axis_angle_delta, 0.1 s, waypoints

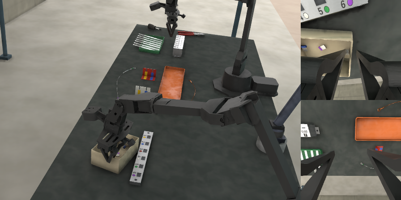R 387 -627 1007, -1 0 -100, 2 100 0, 66. L 554 227 873, 16 -6 -98, 36 93 0, 22. Camera 450 1139 1579, 0 -88 -48, -99 -5 9

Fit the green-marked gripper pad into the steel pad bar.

right position: 0.0 0.0 0.0; rotation: 0.78 -0.59 -0.20 0.2
left position: 0.0 0.0 1.0; rotation: 0.20 0.34 -0.92 0.7
